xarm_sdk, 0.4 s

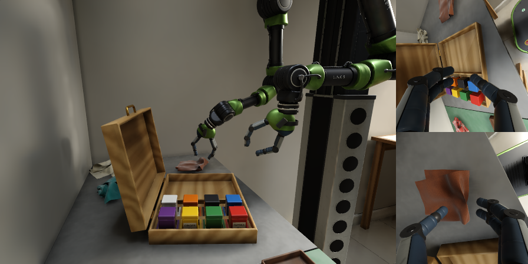R 422 -140 69, 12 -4 -99, -94 31 -13, 52, tips 0 -35 146, 12 35 147, -12 34 147. L 291 192 203, 59 -28 -76, -69 31 -65, 30, tips 0 24 145, 12 -23 146, -12 -23 147. Base. Camera 530 827 399, -8 -97 -22, -100 9 0
right.set_servo_cartesian([421.8, -139.9, 69.0, -172.6, 0.1, -108.3])
right.set_gripper_position(354)
right.move_thumb(0.0, -35.4, 146.0)
right.move_index(11.5, 34.8, 146.5)
right.move_middle(-11.5, 33.6, 146.8)
left.set_servo_cartesian([291.2, 192.1, 202.7, -139.5, -0.5, -114.8])
left.set_gripper_position(199)
left.move_thumb(0.0, 23.9, 145.4)
left.move_index(11.5, -22.8, 146.5)
left.move_middle(-11.5, -22.8, 146.6)
base.move(0.0, 0.0, 0.0)

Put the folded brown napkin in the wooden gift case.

right.set_servo_cartesian([422.2, -140.0, 57.7, -177.6, 0.1, -108.6])
right.set_gripper_position(272)
right.move_thumb(0.0, -25.9, 144.5)
right.move_index(11.5, 28.1, 146.1)
right.move_middle(-11.5, 27.0, 146.3)
left.set_servo_cartesian([291.0, 192.1, 202.8, -139.6, -0.5, -114.8])
left.set_gripper_position(200)
left.move_thumb(0.0, 23.8, 145.4)
left.move_index(11.5, -22.8, 146.4)
left.move_middle(-11.5, -22.4, 146.5)
